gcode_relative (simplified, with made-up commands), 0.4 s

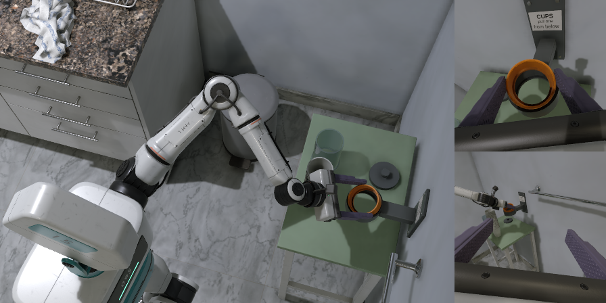R 359 -218 442, 54 81 -21, 76 -58 -28, 128. L 602 472 221, 69 46 -56, 48 -87 -11, 84. Base. Camera 563 -213 1782, -21 39 -90, 91 40 -4

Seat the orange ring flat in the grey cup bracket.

T2 G91 G1 X0.7 Y1.8 Z5.9 A-2.5 B2.7 C-0.2 S77.6
